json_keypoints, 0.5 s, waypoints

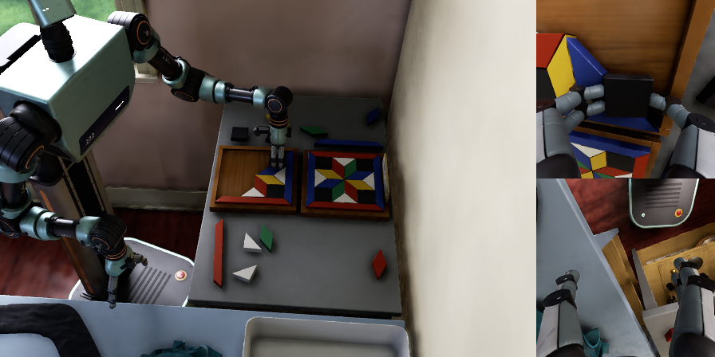R 262 -244 50, 0 0 -100, 0 100 0, 126, tips 0 -75 146, 12 74 147, -12 74 147. L 471 356 30, 6 -18 -98, -31 93 -19, 53, tips 0 37 136, 12 -32 132, -12 -33 132. Base. Camera 945 -823 1402, -26 60 -75, 92 39 -1
{"right": {"points": [261.8, -243.9, 169.7, 261.6, -317.0, 49.7, 261.6, -170.9, 49.7], "thumb": [0.0, -74.9, 145.6], "index": [11.5, 73.6, 146.7], "middle": [-11.5, 73.6, 146.7]}, "left": {"points": [464.5, 377.3, 148.2, 459.9, 389.9, 23.6, 482.7, 322.4, 37.0], "thumb": [0.0, 37.2, 135.8], "index": [11.5, -32.4, 132.4], "middle": [-11.5, -32.5, 132.2]}, "base": [0.0, 0.0, 0.000]}

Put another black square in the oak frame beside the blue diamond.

{"right": {"points": [261.9, -244.1, 169.5, 261.7, -317.0, 49.5, 261.7, -170.9, 49.6]}, "left": {"points": [465.1, 376.7, 158.1, 458.9, 393.3, 32.7, 484.5, 318.0, 47.6], "thumb": [0.0, 39.7, 140.4], "index": [11.5, -37.4, 139.4], "middle": [-11.5, -37.8, 139.3]}, "base": [0.1, -0.2, 0.001]}
